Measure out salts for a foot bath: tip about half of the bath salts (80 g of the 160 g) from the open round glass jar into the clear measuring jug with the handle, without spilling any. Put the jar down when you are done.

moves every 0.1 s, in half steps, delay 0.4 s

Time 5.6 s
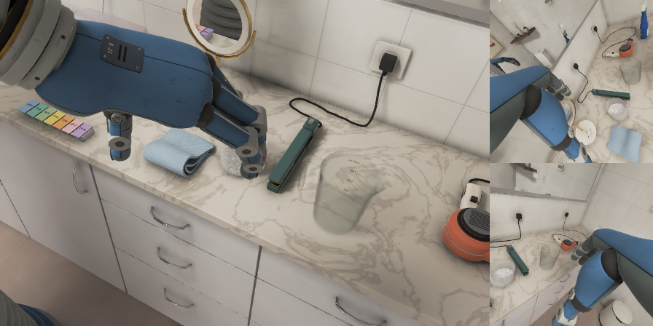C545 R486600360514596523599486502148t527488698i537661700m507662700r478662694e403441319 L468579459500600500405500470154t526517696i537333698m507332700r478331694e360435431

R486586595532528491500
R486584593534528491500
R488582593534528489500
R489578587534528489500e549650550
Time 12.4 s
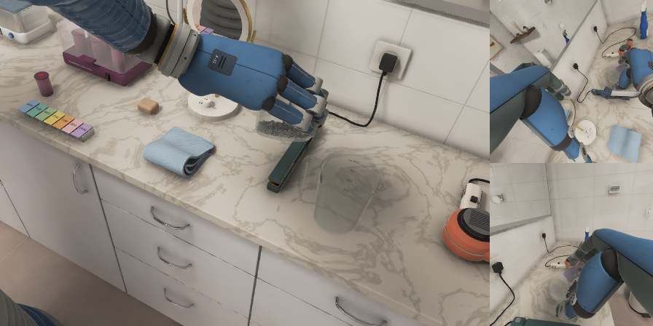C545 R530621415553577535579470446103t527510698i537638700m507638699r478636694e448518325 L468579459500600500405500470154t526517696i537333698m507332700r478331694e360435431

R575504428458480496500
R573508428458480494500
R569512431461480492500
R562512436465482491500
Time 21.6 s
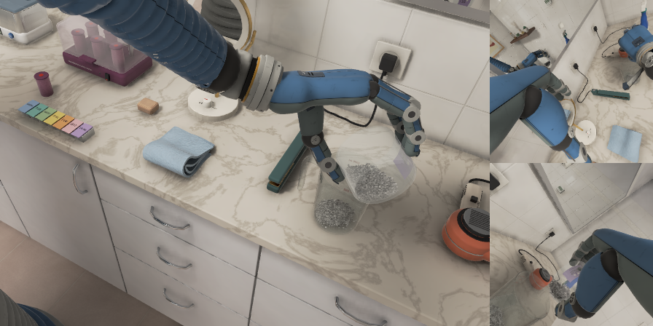C545 R564627387558576470581446520103t528510698i537638700m507638700r478635694e445521333 L468579459500600500405500470154t526517696i537333698m507332700r478331694e360434431

hold
R497494492510500501500
R500494484519500505500
R502492474533500507500
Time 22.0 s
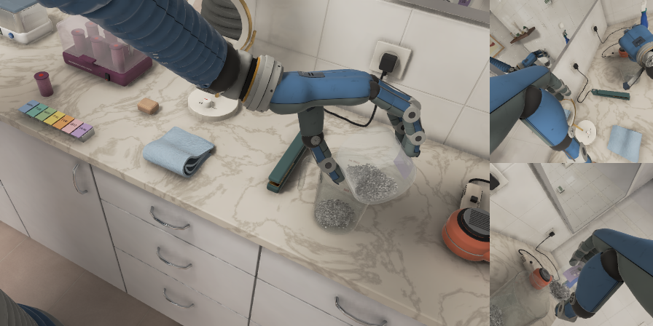C545 R564627387558576470581446520103t528510698i537638700m507638700r478635694e445520332 L468579459500600500405500470154t526517696i537333698m507332700r478331694e360434431

R505490468539500510500
R500488470545500511500
R495486481545502513500
R470482510543510510500
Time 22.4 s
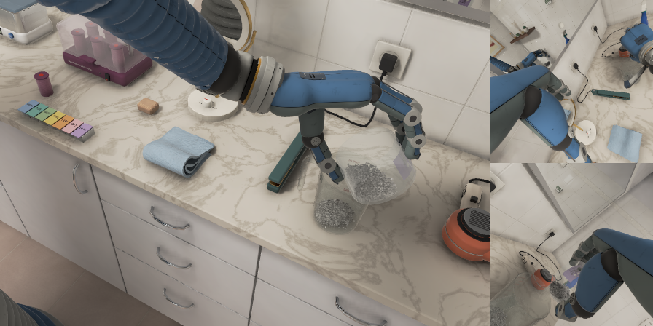C545 R564627387557578476582445516103t528510698i537638700m507638700r478635694e446519330 L468579459500600500405500470154t526517696i537333698m507332700r478331694e360434431

R446476538541516510500
R424472562539522508500
R419474569539522508500
R417480571538522506500
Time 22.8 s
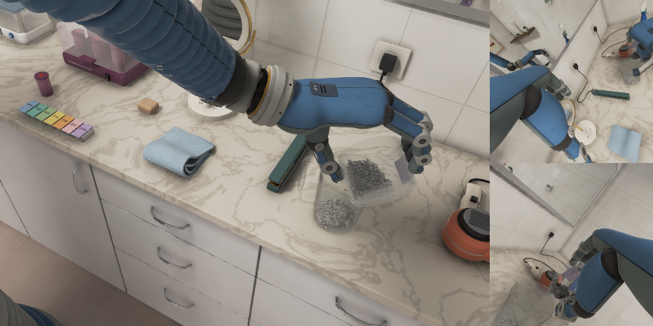C545 R564626384552585497586448502103t528510698i537638700m507638700r478635694e450513318 L468579459500600500405500470154t526517696i537333698m507332700r478331694e360434431

R419484569538522504500
R419488567538522504500e496534530
R417494567540522502500e496540530
R417500569540522502500
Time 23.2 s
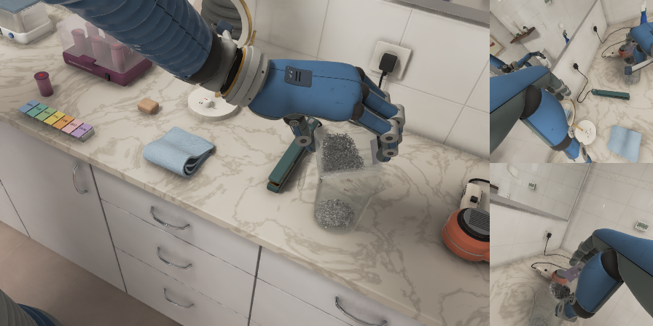C545 R552622395549586514586454478103t528510698i537638700m507638700r478635694e450510316 L468579459500600500405500470154t526517696i537333698m507332700r478331694e360434431

R415508570540520500500
R417516571539520498500
R415528568539520496500
R420542565539522494500
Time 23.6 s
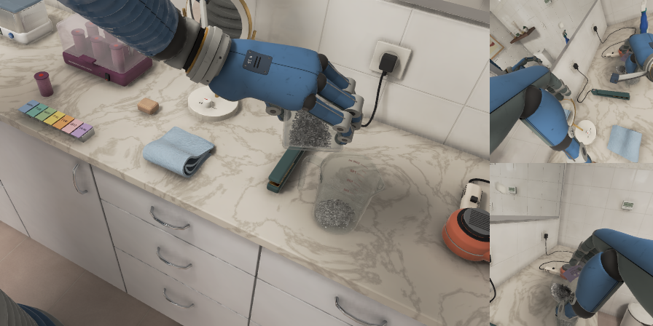C545 R538620407551582527582463456103t528510698i537638700m507638700r478635694e449512319 L468579459500600500405500470154t526517696i537333698m507332700r478331694e360435431

R424556560542522492500
R432574553540522490500
R441586544540520488500
R450602535538520487500
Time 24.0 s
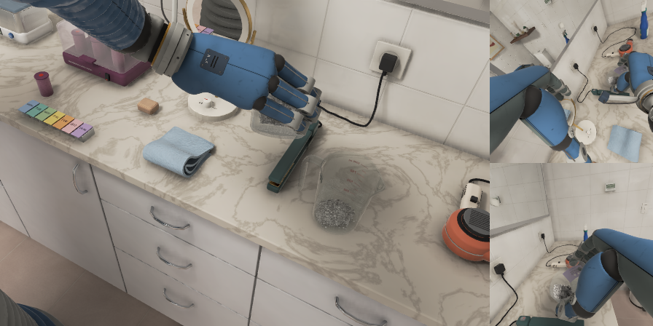C545 R524623421557572539575475438103t528510698i537638700m507638700r478635694e447519327 L468579459500600500405500470154t526517696i537333698m507332700r478331694e360435431

R460612526538520487500
R469620516534518487500t501531498
R476618509528512488500
R483600504517506492500
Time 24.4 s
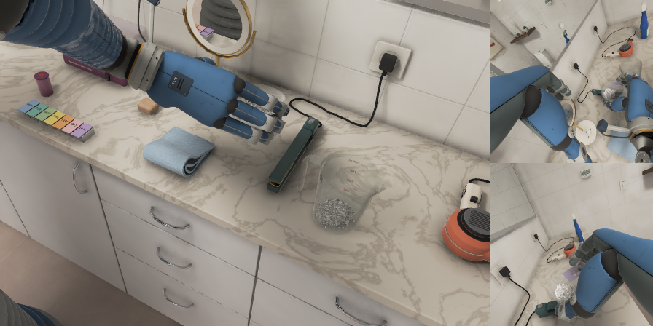C545 R513638432568556547562489423103t528510698i537638700m507638700r478636694e439543342 L468579459500600500405500470154t526517696i537333698m507332700r478331694e360435431

R490578499
R494552497
R497538493
R497520495
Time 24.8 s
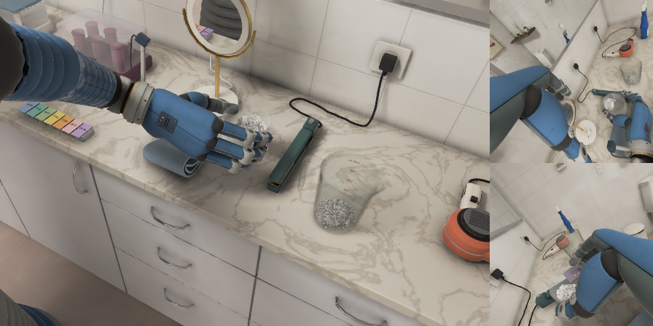C545 R510657435576543549554499416103t528510698i537638700m507638700r478636694e429563349 L468579459500600500405500470154t526517696i537333698m507332700r478331694e360435430

hold
hold
R499498496500500502500
hold
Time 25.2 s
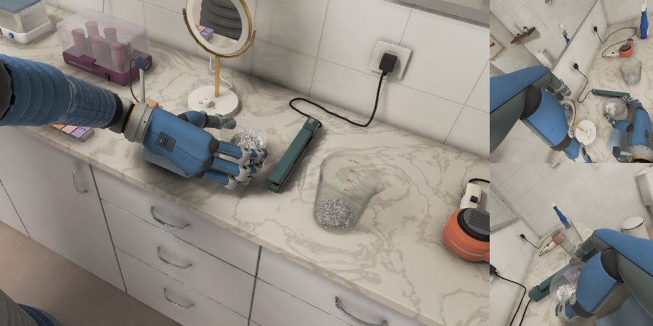C545 R509667435577541549554500416103t528510698i537638700m507638700r478636694e421575351 L468579459500600500405500470154t526517696i537333698m507332700r478331694e360435430

hold
hold
hold
hold
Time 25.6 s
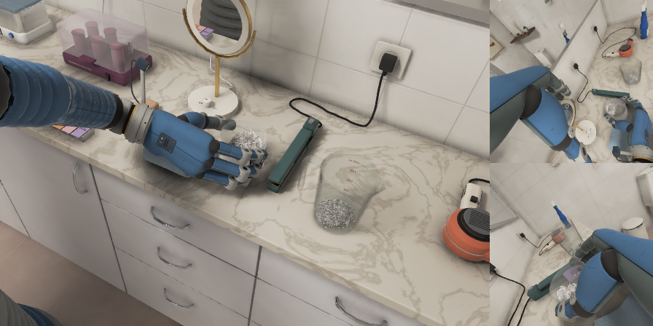C545 R509668435576542549554499416103t528510698i537638700m507638700r478635694e420575352 L468579459500600500405500470154t526517696i537333698m507332700r478331694e360435431

Rt502531498m500490499
hold
hold
hold
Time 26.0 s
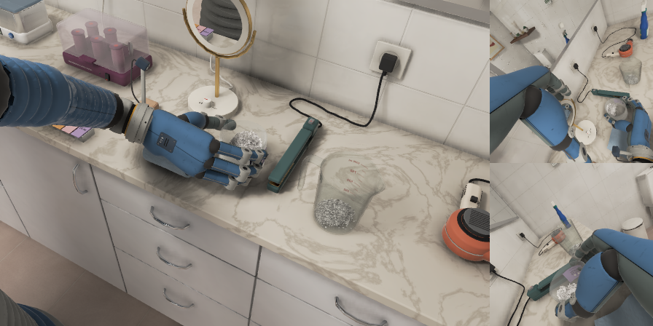C545 R509668435576542549554499416103t528510698i537638700m507638700r478635694e420575352 L468579459500600500405500470154t526517696i537333698m507332700r478331694e360435431

Rt500522499i500488500m500493499r500497500
Rt500506500i500497500m500498500r500499500
R499500496t500499500i500501500m500501500r500501500
Rt500498500i500503500m500503500r500503500
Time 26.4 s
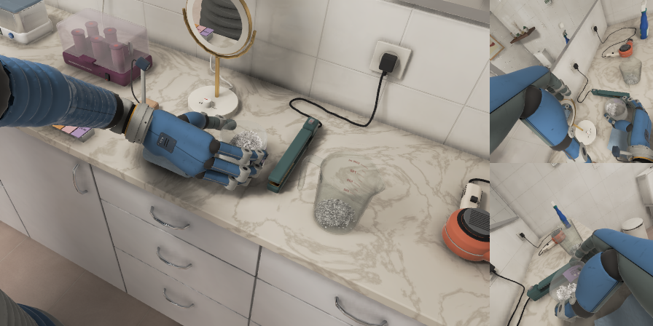C545 R509668435576542549554499416103t529510698i537638700m507638700r478635694e420575352 L468579459500600500405500470154t526517696i537333698m507332700r478331694e360435431

R497498495t500498500i500504500m500504500r500504500
Rt500497500i500505500m500506500r500506500
Rt498488500i500512500m500513500r500516500
Rt498480499i500519500m500519500r500523500
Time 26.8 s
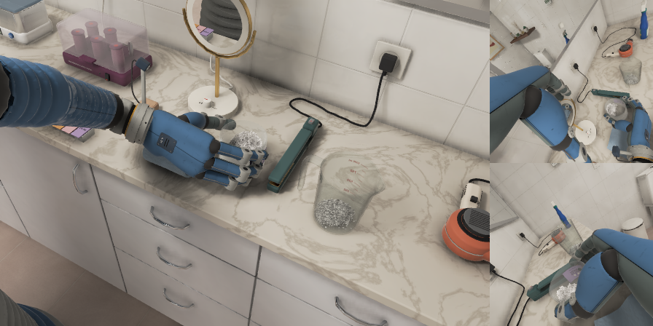C545 R509668435576542549554499416106t529507698i537639700m507639700r478636694e420575352 L468579459500600500405500470154t526517696i537333698m507332700r478331694e360435431

Rt498480499i500517500m500522500r500523500
Rt499488498r500516499
Ri500506499
hold
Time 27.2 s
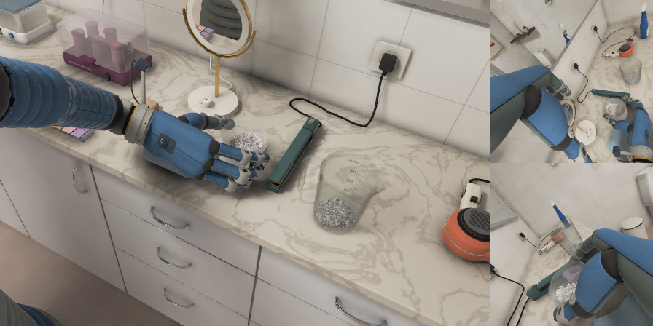C545 R509668435576542549554500416125t528499698i537649700m507649700r478648694e420576351 L468579459500600500405500470154t526517696i537333698m507332700r478331694e360435431

Ri500504499
hold
hold
hold
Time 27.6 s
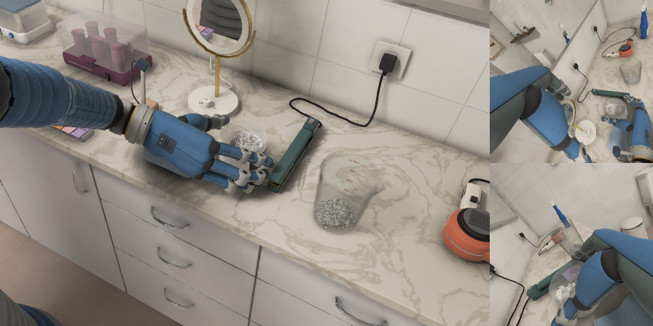C545 R509668435576542549554500416154t527483696i537664699m507667700r478668693e420576351 L468579459500600500405500470154t526517696i537333698m507332700r478331694e360435431

hold
hold
hold
hold
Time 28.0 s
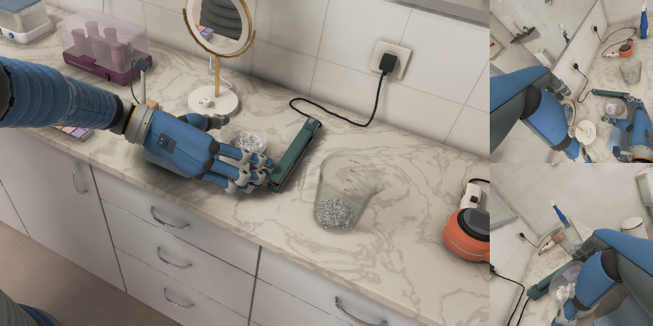C545 R509668435576542549554500416154t526482696i537667698m507667700r478669693e420575351 L468579459500600500405500470154t526517696i537333698m507332700r478331694e360435431

hold
hold
hold
hold
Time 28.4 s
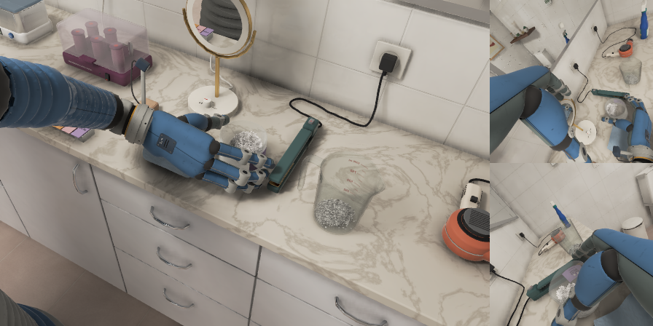C545 R509668435576542549554500416154t526482696i537667698m507667700r478669693e420575351 L468579459500600500405500470154t526517696i537333698m507332700r478331694e360435431

R495494495
R486488488
R471482479
R456470467
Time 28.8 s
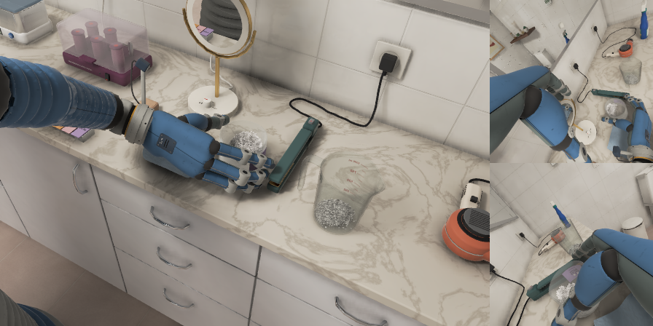C545 R509668435576542549554500416154t526482696i537667698m507667700r478669693e420575351 L468579459500600500405500470154t526517696i537333698m507332700r478331694e360435431

R441462461
R428448453e545458468
R421438448
R421430446
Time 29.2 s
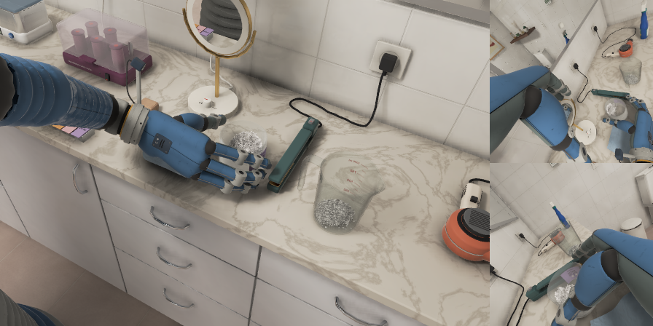C545 R506666433576542549554500416154t526482696i537667698m507667700r478669693e423574350 L468579459500600500405500470154t526517696i537333698m507332700r478331694e360435431

R425426448
R436430456
R447438464
R461450476
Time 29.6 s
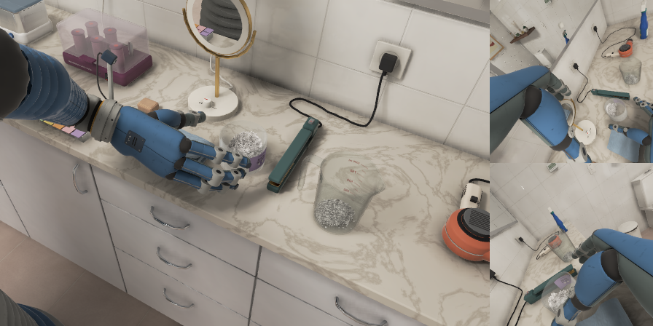C545 R493658425576543549555500416154t526482696i537667698m507668700r478669693e432564344 L468579459500600500405500470154t526517696i537333698m507332700r478331694e360435431

R472464482
R486478488
hold
hold
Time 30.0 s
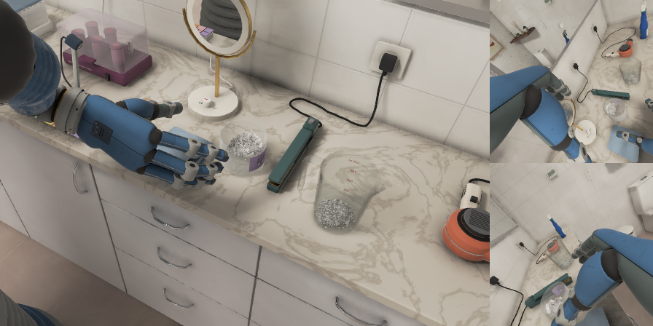C545 R481645417575543550555500416154t526482696i537667698m507668700r478669693e439553339 L468579459500600500405500470154t526517696i537333698m507332700r478331694e360435431

hold
hold
R496496497
hold
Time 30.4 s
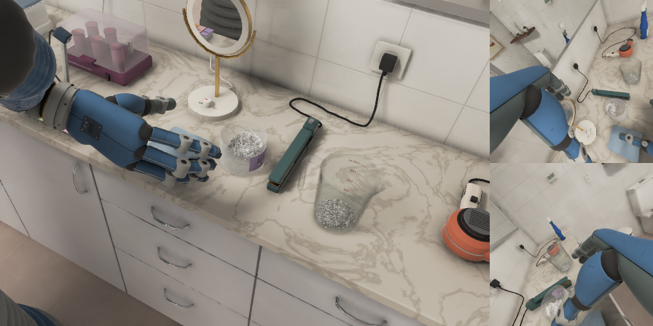C545 R480643416576543549554500416154t526482696i537667698m507668700r478669693e439552338 L468579459500600500405500470154t526517696i537333698m507332700r478331694e360435431

hold
hold
hold
hold
